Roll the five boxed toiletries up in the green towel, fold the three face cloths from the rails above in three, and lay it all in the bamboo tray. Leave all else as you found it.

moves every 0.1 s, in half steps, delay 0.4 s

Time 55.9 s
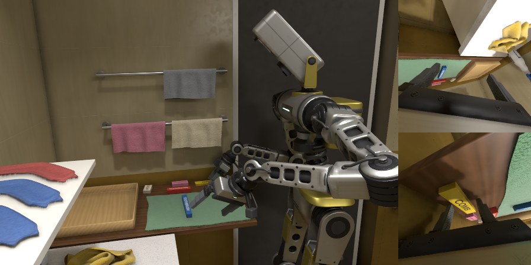C513 R508641579438579501499500400053e613611576 L503607447439570537422454458110e589556378

R500502502500500500495
hold
R500500500500500500495
hold
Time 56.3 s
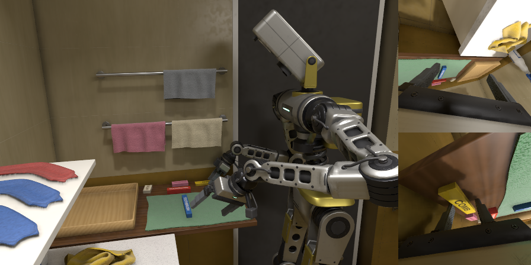C513 R508641579438579500500500400048e613611576 L503607447439570537422454458110e589556378

R500500500500500500495
hold
R500500500500500500495
hold
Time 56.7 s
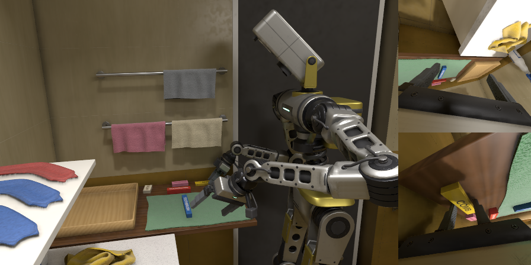C513 R508641579438579500500500400038e613611576 L503607447439570537422454458110e589556378

R500500500500500500495
hold
R500500500500500500495
hold
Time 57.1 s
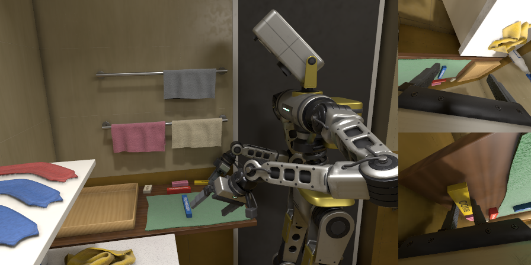C513 R508641579438579500500500400029e613611576 L503607447439570537422454458110e589556378

R500500500500500500504
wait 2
R503488495
R505478488
R507474476500496500500
R506476464500490500500
R503482444500480498500
R501488426500470500500
R497492410500466500500
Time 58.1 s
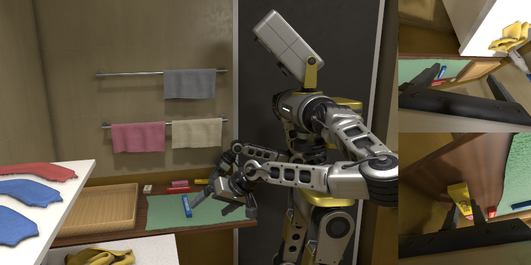C513 R508638578438579500500500400029e613611576 L503607447439570537422454458110e589556378

R494494405500466500500
R491496410500464500500
R491496418498464500500
R487496429498466500500e459506501
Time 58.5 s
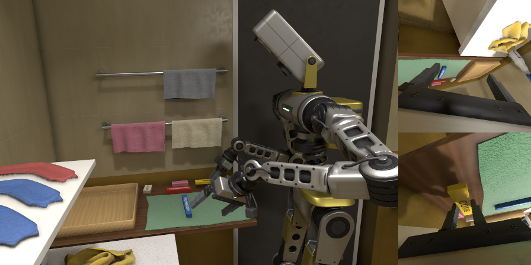C513 R509634567439579492514500401029e612611576 L503607447439570537422454458110e589556378

R483496438500466500500e453506501
R478496442500464498500
R474496444500464498500
R473498447498466500500
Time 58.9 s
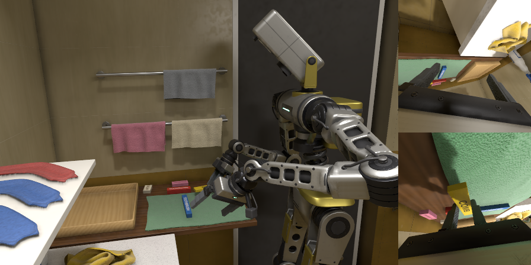C513 R507633546444579475541500409029e603613576 L503607447439570537422454458110e589556378

R471498447498466500500
R468496452500466500500
R467496456500466500500
R466498461500466500500
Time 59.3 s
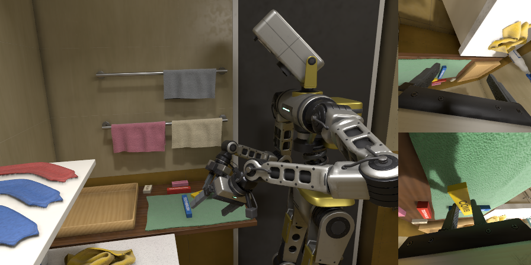C513 R503633535452579463561500421029e594613577 L503607447439570537422454458110e589556378

R465498467498466500500
R465498473498466500500
R464498480500466500500
R463500484500466500500
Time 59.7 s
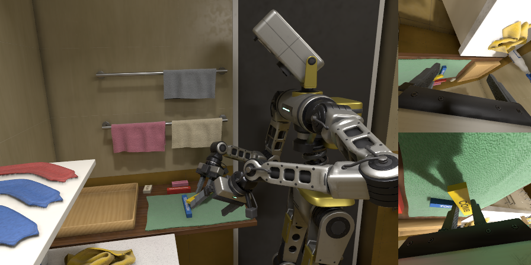C513 R495632523464579450581500441029e576611577 L503607447439570537422454458110e589556378

R460500487500466500500
R458500487500466500500
R456500488500466502500
R458502489500466502500
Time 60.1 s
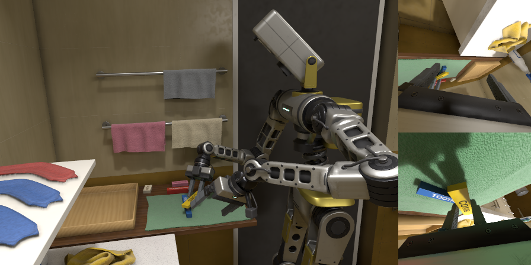C513 R488632518476579443592499461029e566608577 L503607447439570537422454458110e589556378

R463504492500466500500
R472504494500466500500
R481506496500468500500
R491508496500476500500
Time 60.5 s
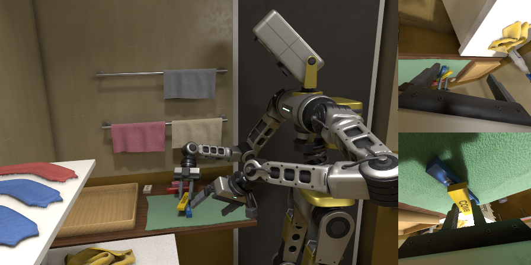C513 R478632515493579439599500489029e548599572 L503607447439570537422454458110e589556378

R498510499500486502500
R500512500
R500512502
hold
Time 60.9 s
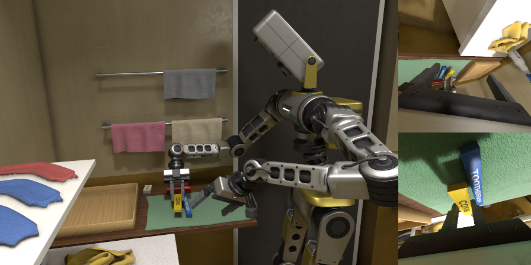C513 R473633514509579439599499513029e537589567 L503607447439570537422454458110e589556378

hold
hold
R500504500
R500508500
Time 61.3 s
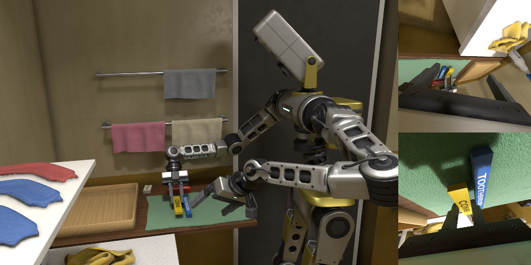C513 R473635514510579439599500517029e537589567 L503607447439570537422454458110e589556378

R500510500
R500512500500500498500
R500512500
R498510500
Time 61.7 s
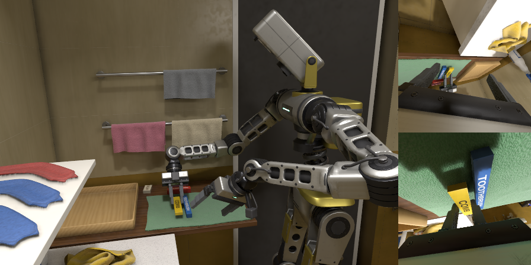C513 R473636514510579439599500517029e537589567 L503607447439570537422454458110e589556378

R498508500
R500506500
hold
hold
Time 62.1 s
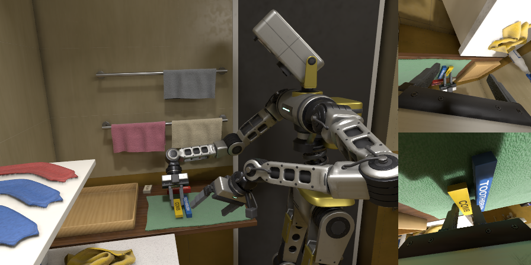C513 R473639514511579439599499517029e536589566 L503607447439570537422454458110e589556378

hold
R500500500500500500510
R500500500500500500506
hold
hold
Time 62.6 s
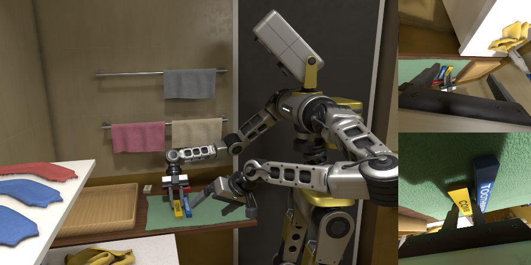C513 R473640514511579439599499517029e536589566 L503607447439570537422454458110e589556378

hold
hold
R500490498
R500478498
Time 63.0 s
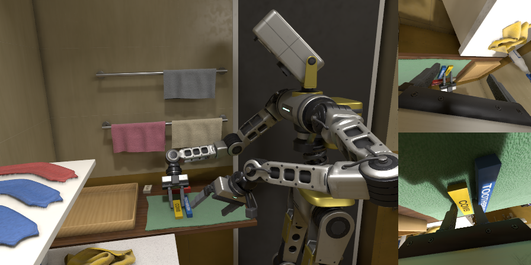C513 R473640514511579439599499517035e536589566 L503607447439570537422454458110e589556378

R500470498
R500468498502502501503
R500478500504514501500
R499490506508526498500
R500496510512532497500
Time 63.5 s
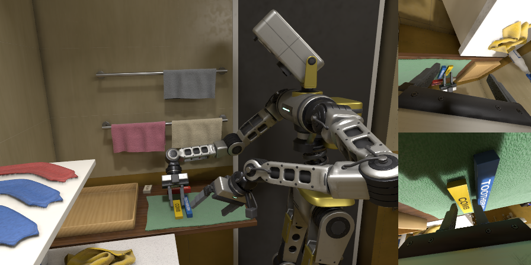C513 R473638514511579439599500517035e536589566 L503607447439570537422454458110e589556378

R499494513512532497500
R500498516512532497500
R501498520512532497503
R503498522512532497500
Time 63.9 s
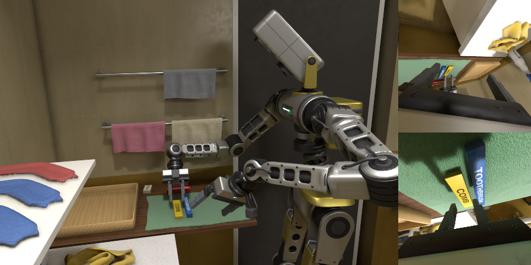C513 R473633514503581442600499504038e540592569 L503607447439570537422454458110e589556378

R502498526512532497500
R503500528512532497500
R500500527512532497500
R501502529512532497500
